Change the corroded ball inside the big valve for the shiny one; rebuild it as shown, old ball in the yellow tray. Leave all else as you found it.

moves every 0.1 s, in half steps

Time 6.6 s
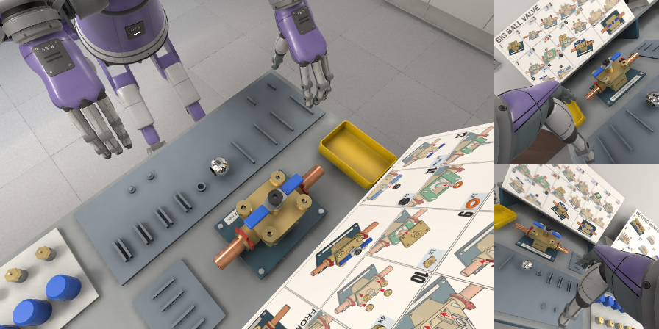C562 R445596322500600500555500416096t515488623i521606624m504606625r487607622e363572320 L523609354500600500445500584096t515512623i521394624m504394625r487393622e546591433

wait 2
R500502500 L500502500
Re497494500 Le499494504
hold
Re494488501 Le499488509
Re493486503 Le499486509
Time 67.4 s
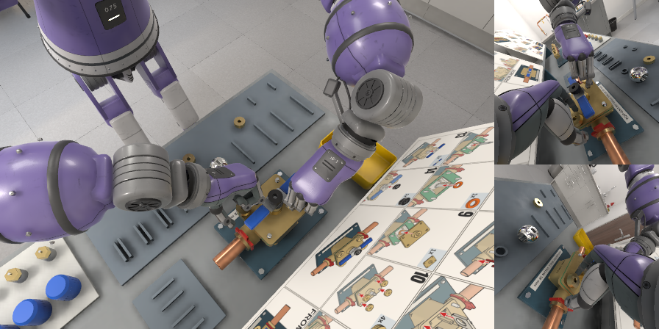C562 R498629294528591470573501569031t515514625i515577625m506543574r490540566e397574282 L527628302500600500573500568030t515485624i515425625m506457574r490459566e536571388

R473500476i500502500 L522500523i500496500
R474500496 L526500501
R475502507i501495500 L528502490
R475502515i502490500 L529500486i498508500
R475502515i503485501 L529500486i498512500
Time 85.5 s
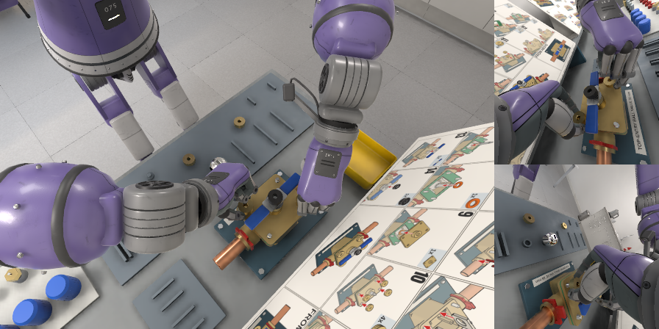C562 R498627297539591488530500595012t515528624i516566625m507544563r490542556e403574282 L527627299501600500525500597011t516471624i516434625m507456567r490459559e540565394

hold
R500496500 L500496500m500500497r500499498
R500492500500502500500 L500494500500502500500
R500492500500520500500 L500492500500522500500
R500494503499542501500 L501494501500546500500m500499499r500499499
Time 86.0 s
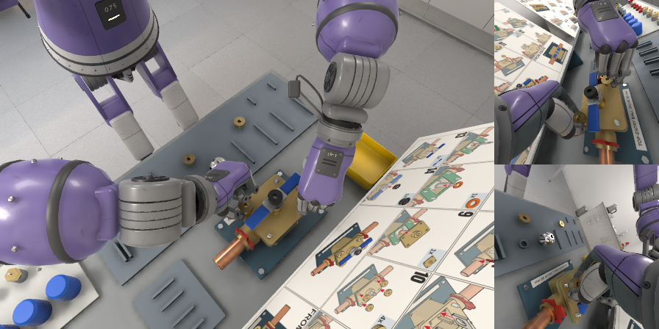C562 R498626296538591486535500594012t515528624i516566625m507544563r490542556e402573282 L527626299501600500530500595011t516471624i516434625m507456564r490457556e540565394

R500494503500552500500e473478492 L500494500500556500500
R502490504500550500500t502509498i500491498 L499490499500556500500
R502486504501542499500t502511497i501490497r500501500 L497482500500550500500
R499484504501534499500t502513497i501488497m500501500 L497472503500540500500
R486488509500522500500t501511497i502490497r500501499 L495462514500524500500
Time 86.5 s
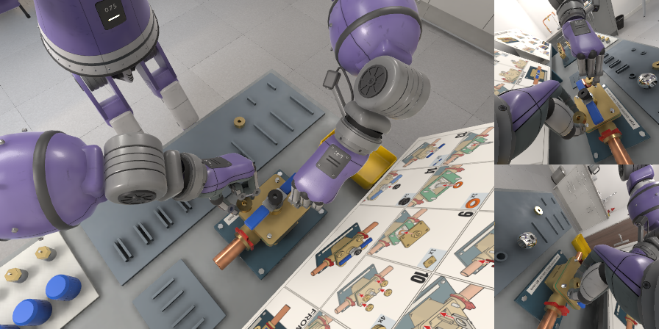C562 R498623297529591472571500570012t516529624i515565625m507545563r490543556e397569281 L526621299500600500571500570011t516471624i516434625m507455563r490457556e536567387

R472494516500512500500t500508498i501492498 L486456530501512499500e517472523
R455502524 L467470554e529478558
R438508530r500499501 L447492576e531490579
R426514538 L434514588501496501500e526502588
R424516539i501491498 L431522586500494503500e518502581
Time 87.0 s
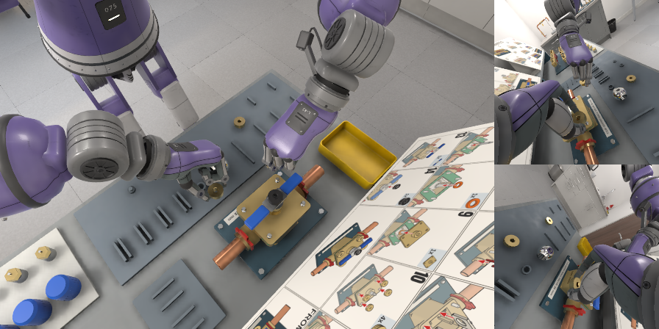C562 R485624304528591470573500568012t515528624i515566625m507545563r490543556e385568281 L516617315501600500572499569011t516471624i516434625m507455563r490457556e543563402

R424526537t500510498i501489497 L429532579500490503500
R425532535t500512497i502487496r500501499 L427540575500486500500
R424534537t500510498i502489497 L424544572500484500500
R424536537t500509498i501491498 L423544571501482501500
R430538533t500508498i501493498 L430544563500484503500
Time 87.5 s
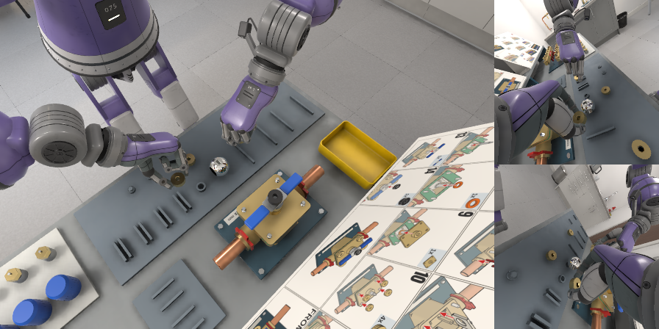C562 R463634314528591470573500568012t515528625i515565625m507545563r490543556e367570287 L495629337501600500562499579011t516471624i516434625m507455563r490457556e544567418

R438538530t500509498i501492498 L440544551500488503500
R450540525t500508498 L450550541501492501500
R467542519 L460550529
R482540514r500499501 L469552523e490530502
R490536508 L473552518e490528502
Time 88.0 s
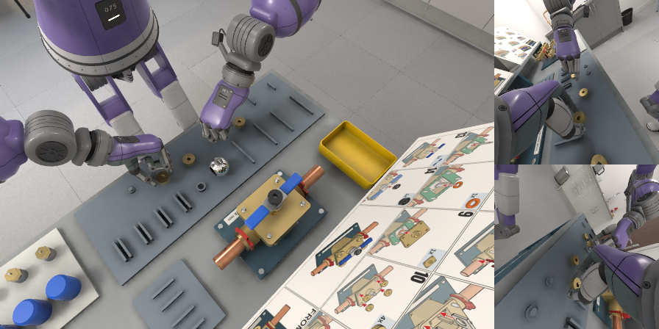C562 R453643320528591471573500568012t515528625i515565625m507545563r490543556e359572291 L484641345500600500558500582011t516471624i516434625m507455563r490457556e542575423

R496528504 L481542512e490526502
R499520501 L490532508e493520502
R500514503 L499520501e497510500
R500508500 L501512499e499504499
hold
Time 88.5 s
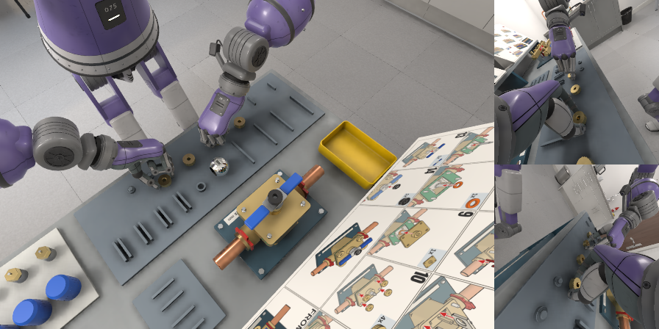C562 R452649320528591471573500568012t515528625i515565625m507545563r490542557e359575292 L482649347500600500558500582011t516471624i516434625m507455563r490457556e540580423

hold
hold
R500500500500496500500t500504499i501496499 L500500500499496499500t501491498i500509498
R500498500500492500500t500501500i500499500 L500500500499492499500t500499500i500501500
R500496500t500499500i500501500 L500496500500494500500t500501500i500499500
R500492500t500499500i500502500 L500492500t500501500i501499500
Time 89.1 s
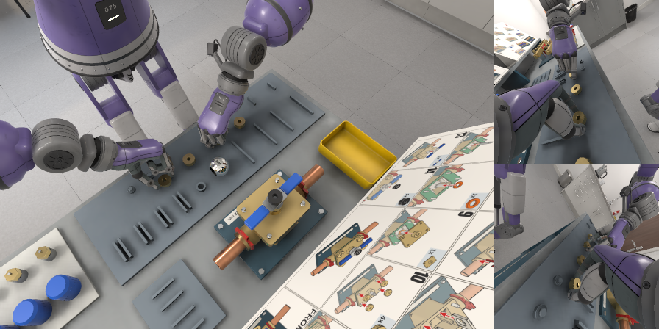C562 R453648320529591472571500571014t515527625i515566626m507545563r490542557e360574291 L481649347501600500555500584013t516472625i515432626m507455563r490457556e540581423

R500484500500502500500t500498500i500502500 L500486500500502500500t500502500i501499500
R500476500500504500500t500497500i500503500 L500478500500504500500t500502500i500498500
R500470500t500492500i500507500m500499504r500499503 L500470500t500509500i500492500m500501504r500502503
R500466500t500489500i500511500m500498507r500499505 L500466500t500512500i500489500m500501507r500501505
R500470500m500498507r500498506 L500468500i500492500m500501507r500501505
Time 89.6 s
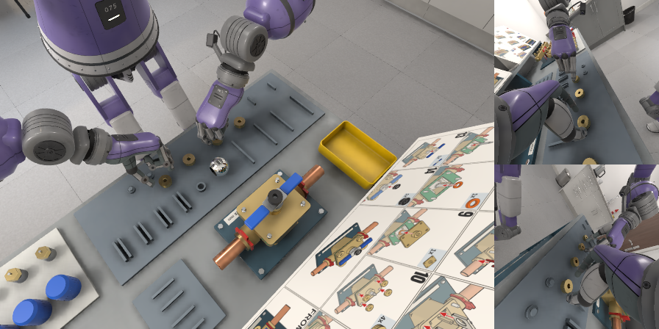C562 R452642320528591471572500570025t514519625i515575626m507544567r490542559e358571291 L481642347500600500556500583025t515480625i516425626m507457567r490458558e541578423

R500476500m499500506r500499505 L500474500i499496500m500500506r500501506
R500486500i500501500m499500504r500499504 L500486500i499499500m500500504r500501505
Lr500501504
Rr500500502 L500500500m500500502
Rm500500501
hold
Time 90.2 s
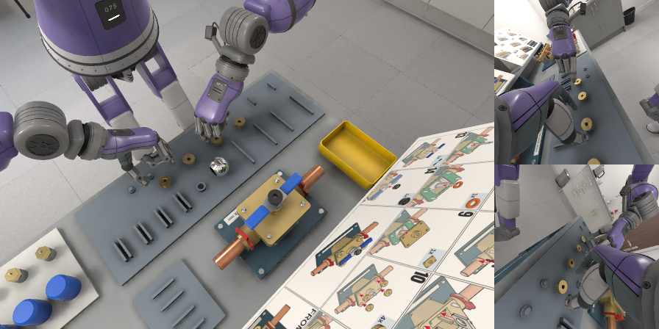C562 R452638320528591471572500570032t514514625i515579625m506543574r490540566e357569291 L481639347500600500556500583032t515486625i515421626m507457574r490460566e542576424

Rt501497500i501504501m500500505
Rt500489501i503513501m499504522
Rt500481500i505520500m499527543
Rt500478498i504518498m500552543
Ri502513497m501555525
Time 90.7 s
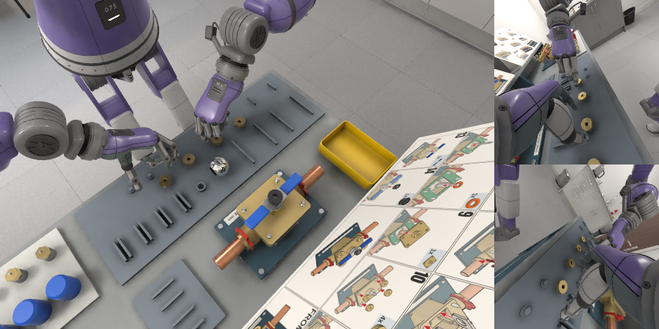C562 R452638320528591471572500570084t515492624i520601625m505581623r490540566e357570291 L482639347500600500556500583032t515486625i515421626m507457574r490460566e542576424

Ri504507498m501536506
Rm501516500
hold
hold
R514490491504514498500t500508501i500491501m500494500 L508492500499498499500
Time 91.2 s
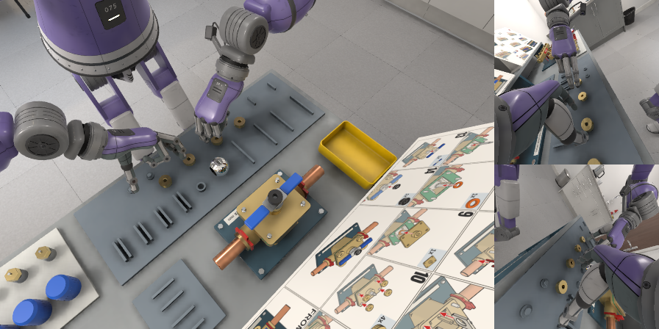C562 R453638320528592471573499569096t515489623i524605624m506606625r490540566e357570291 L482639347501600500556500583032t515486625i515421626m507457574r490460566e541576424

R529478483508528494500t500511501i500485501m500488500 L518484500
R534472483511534494500t500514501i500485501m500488500 L527478500499496499500
R534472483511534494500t500512500i500487500m500488500e515510495 L533474500497492497500
R536472481511536494500t500511500i500487500m500488500e518512495 L540468498496492496500
R536470484512536492500t500512500i500488500m500488500e520516496 L542466498494490497500
